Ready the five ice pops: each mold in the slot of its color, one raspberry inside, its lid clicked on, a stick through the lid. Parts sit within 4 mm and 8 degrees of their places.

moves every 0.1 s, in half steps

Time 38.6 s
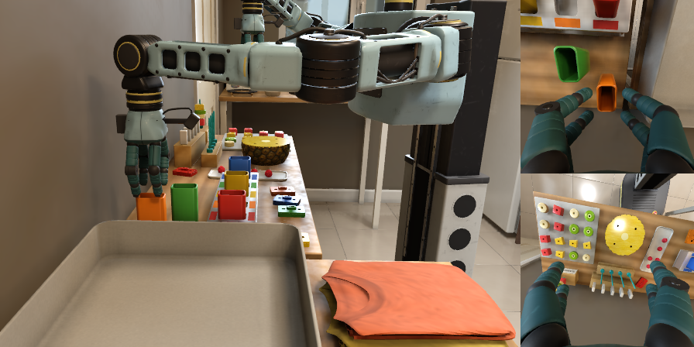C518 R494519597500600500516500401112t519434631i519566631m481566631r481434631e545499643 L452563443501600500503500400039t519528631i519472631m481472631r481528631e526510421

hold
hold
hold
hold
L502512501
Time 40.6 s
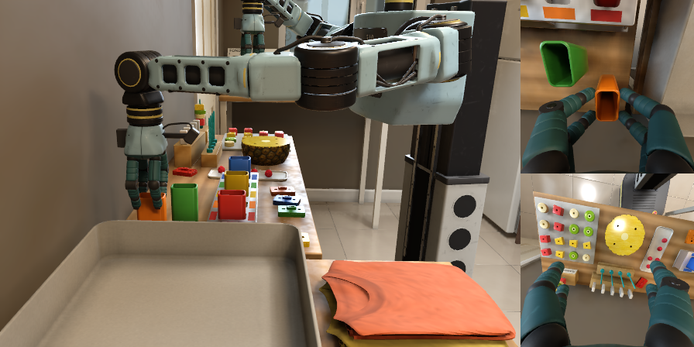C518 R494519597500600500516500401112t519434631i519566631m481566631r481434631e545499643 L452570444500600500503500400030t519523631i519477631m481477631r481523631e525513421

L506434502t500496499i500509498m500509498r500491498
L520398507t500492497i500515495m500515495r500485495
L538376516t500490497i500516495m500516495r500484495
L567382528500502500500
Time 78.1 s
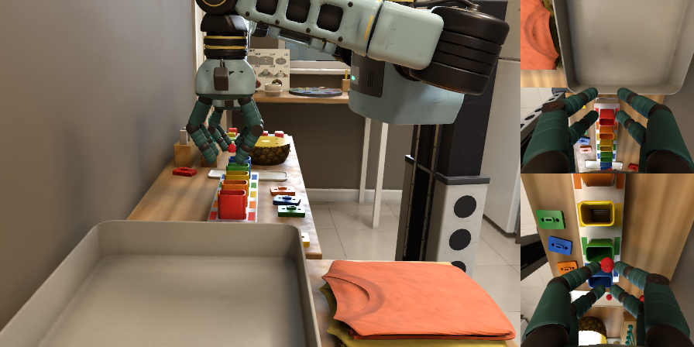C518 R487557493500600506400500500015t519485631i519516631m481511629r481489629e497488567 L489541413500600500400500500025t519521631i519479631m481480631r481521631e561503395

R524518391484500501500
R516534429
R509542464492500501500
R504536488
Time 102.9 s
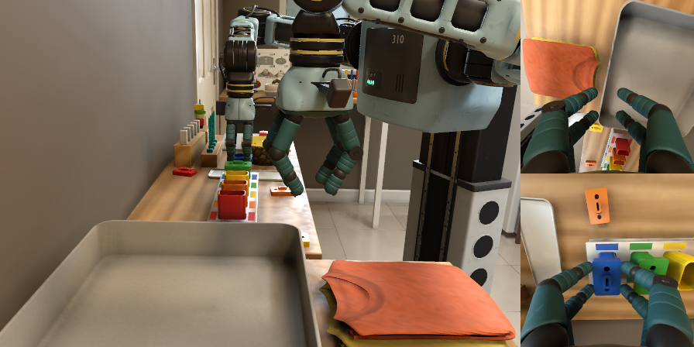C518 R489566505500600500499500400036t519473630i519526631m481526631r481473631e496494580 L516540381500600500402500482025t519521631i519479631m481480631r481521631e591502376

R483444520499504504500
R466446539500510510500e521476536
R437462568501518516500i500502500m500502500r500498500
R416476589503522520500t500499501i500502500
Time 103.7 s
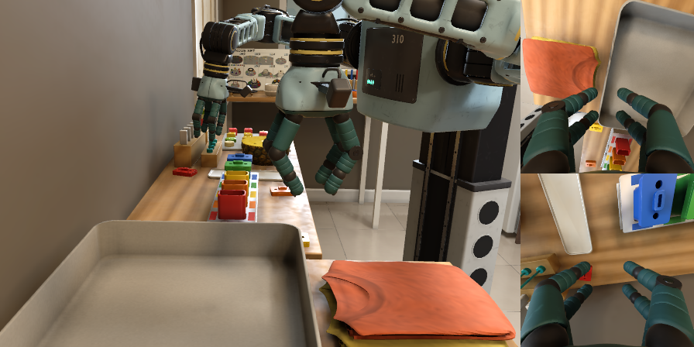C518 R467557527484599502482499402044t519470631i519530631m481530631r481470631e505494597 L516540381500600500402500482025t519521631i519479631m481480631r481521631e591502376

R398538606506524522500
R406552599509524522500
R426564579508520519500
R448574556506514515500
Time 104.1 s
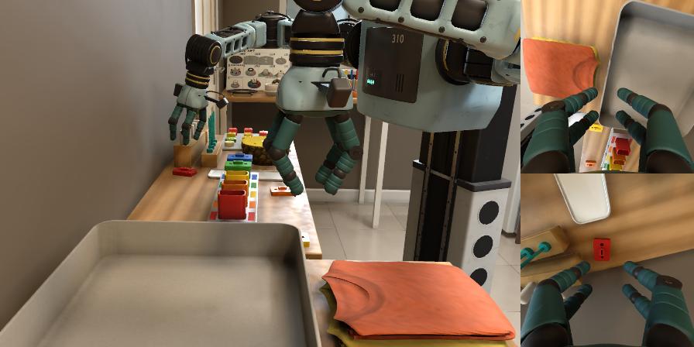C518 R451564543475596508470500405044t519470631i519530631m481530631r481470631e508497601 L516540381500600500402500482025t519521631i519479631m481480631r481521631e591502376

R473576532
R489570514
R498550506
hold
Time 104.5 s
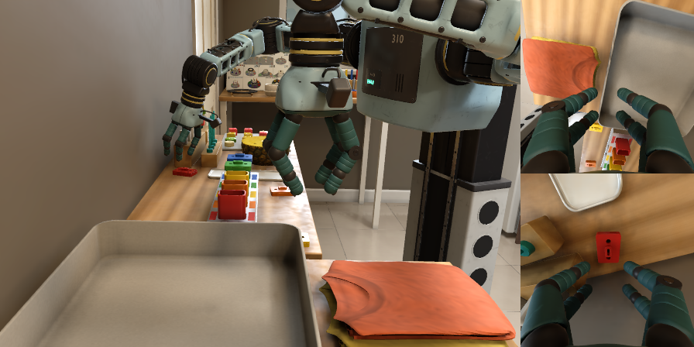C518 R447576547471595511466500406044t519470631i519530631m481530631r481470631e507501600 L516540381500600500402500482025t519521631i519479631m481480631r481521631e591502376

hold
hold
hold
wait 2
R501500498t500512500i500489500m500489500r500511500
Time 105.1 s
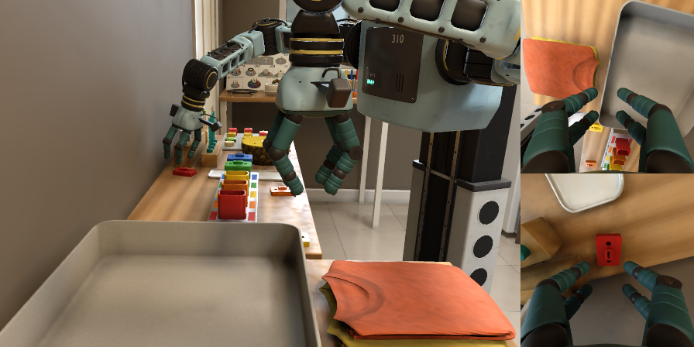C518 R447577547471595510467500406044t519470631i519530631m481530631r481470631e507501600 L516540381500600500402500482025t519521631i519479631m481480631r481521631e591502376

R500502497r500512500
R500504497t500512500i500488500m500489500r500512500
R501506498t500503499i500496499m500496499r500504499
R502514501t500508497i500487496m500487496r500513496
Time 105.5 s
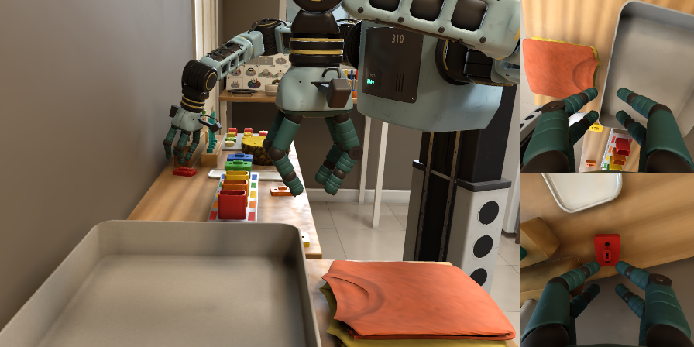C518 R447578547471595511467500406019t519483631i519518631m481519630r481482631e506501600 L516540381500600500402500482025t519521631i519479631m481480631r481521631e591502376

R502522501t500502500i500498500m500498500r500502500
R502524501t500508498i500489497m500490497r500511497e495498494
R503522500t500498502i500503502m500503502r500497502
R503514500
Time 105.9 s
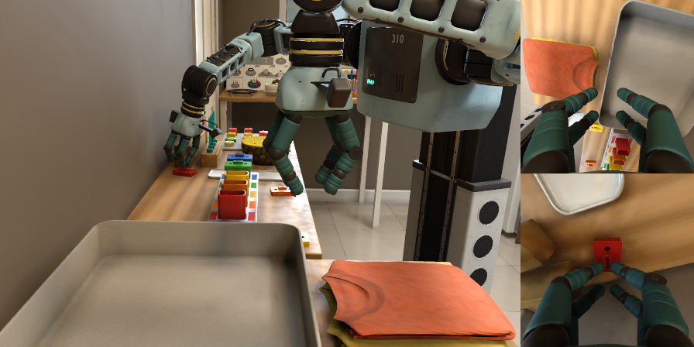C518 R447581547471595510467500406006t519488629i519511629m481512629r481489629e506502599 L516540381500600500402500482025t519521631i519479631m481480631r481521631e591502376

hold
hold
Rt500499500
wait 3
R502502501t500505500i500495500m500496500r500505500
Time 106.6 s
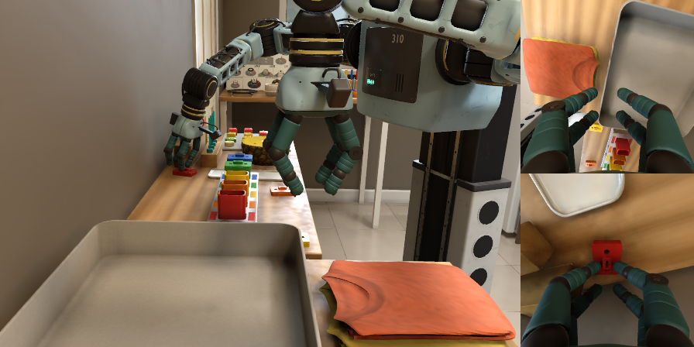C518 R447583547471595510467500406015t519484631i519515631m481516631r481485631e505502599 L516540381500600500402500482025t519521631i519479631m481480631r481521631e591502376

R502506501
Rt500505500m500496500r500505500
Rt500501500i500499500m500500501r500501500
R501506496t500504498i500494498m500496498r500504498
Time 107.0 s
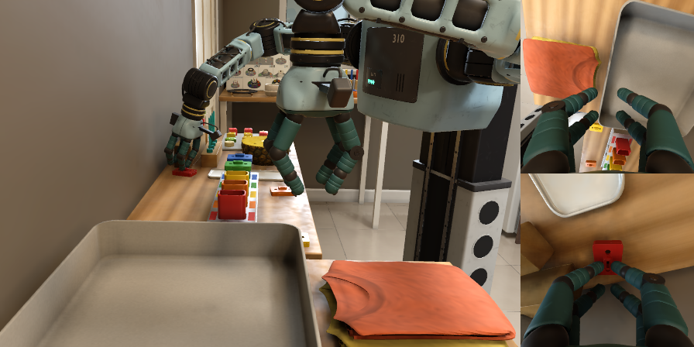C518 R447583547471595510467500406008t518488631i519513631m481512631r481489631e505502598 L516540381500600500402500482025t519521631i519479631m481480631r481521631e591502376

R503506490i500493497m500495498r500505498
R505506484t500505499i500493498m500494498r500506498
R507504478t500504499
R507504478r500502499
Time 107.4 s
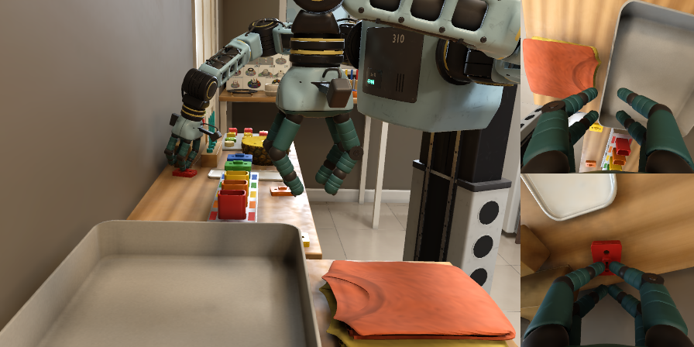C518 R447583545471595511467500406004t518490631i519510630m481508629r481494629e504502597 L516540381500600500402500482025t519521631i519479631m481480631r481521631e591502376

R504504481
R504502488
hold
R501500498
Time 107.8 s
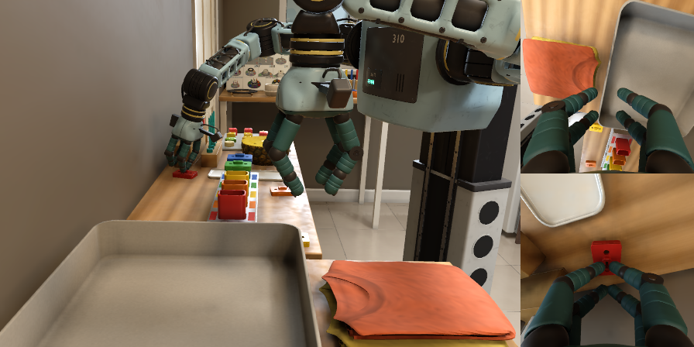C518 R448583542471595511467500406004t518490631i519510630m481508629r481494629e503502595 L516541381500600500402500482025t519521631i519479631m481480631r481521631e591502376

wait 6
R502498501t500502499i500498499m500499500r500501500
R502494501t500499500i500499500m500501500r500501500
R502486501498500496500t500498500i500502500m500502500r500498500
R504478501496498489500t500496500i500504500m500504500r500496500
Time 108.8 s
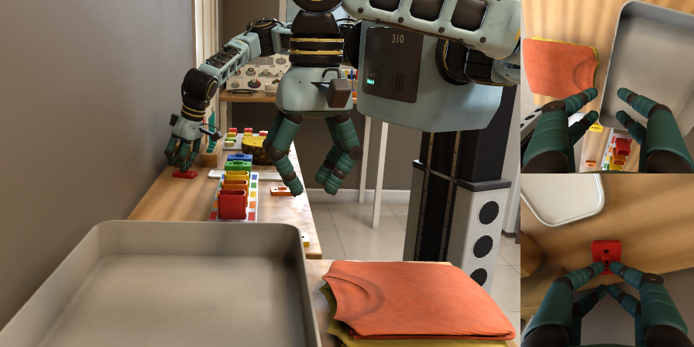C518 R448582542472595510467500406006t518489631i519510631m481509630r481493629e503502596 L516541381500600500402500482025t519521631i519479631m481480631r481521631e591502376

R511480498490498473500t500490500i500511500m500511501r500488501
R518490496486496459500t500481500i500519500m500520501r500478501
R516500495485496456500i500517500m500518501r500480501
R514506495486496462500t500490500
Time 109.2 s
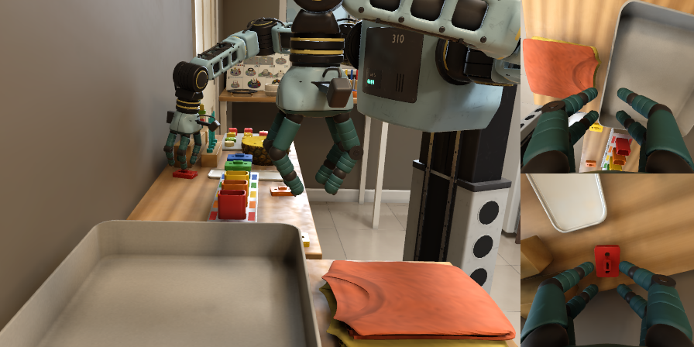C518 R450580541489599504468501405038t518472631i519526631m481525631r481475631e503501595 L516540381500600500402500482025t519521631i519479631m481480631r481521631e591502376

R510506497491498476500m500506500
Rr500497500
Rm500502500
hold
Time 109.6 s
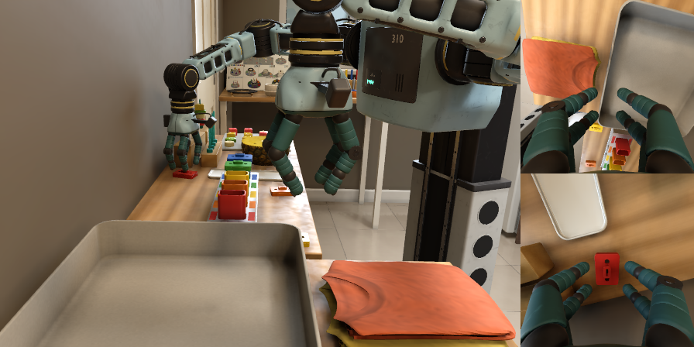C518 R451581541500600500469500405046t518469631i519531631m481531631r481469631e502502594 L516540381500600500402500482025t519521631i519479631m481480631r481521631e591502376

hold
hold
hold
R502514501
R503528502
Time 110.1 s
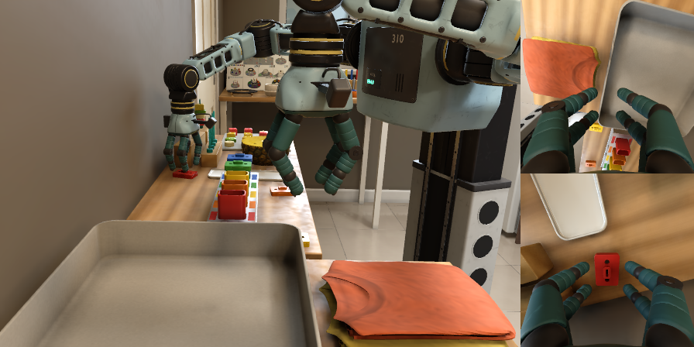C518 R451582541500600500469500405046t518469631i519531631m481531631r481469631e502502594 L516540381500600500402500482025t519521631i519479631m481480631r481521631e591502376

R503534502
R502530501
R502520501
hold
